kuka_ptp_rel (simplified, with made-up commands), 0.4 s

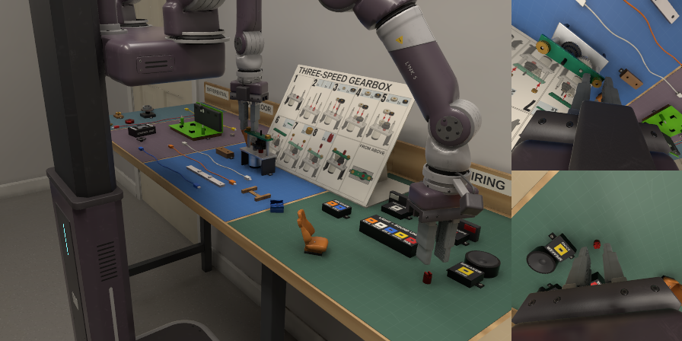R joints 70 80 7 57 0 36 -138, 231 -667 60, 0 0 -100, -92 38 0, 23. L joints -38 50 19 111 -54 0 -61, 314 -11 116, 0 -1 -100, -46 89 -1, 22. Torso joints 910. Base. Camera -404 -1040 464, 55 76 -36, 81 -58 1

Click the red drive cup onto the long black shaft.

R: PTP_REL {A1 -0.01, A2 0.04, A3 -0.02, A4 -0.05, A5 -0.01, A6 0.04, A7 0.01}
L: PTP_REL {A1 -0.06, A2 -0.27, A3 0.50, A4 -0.32, A5 23.57, A6 0.13, A7 23.46}
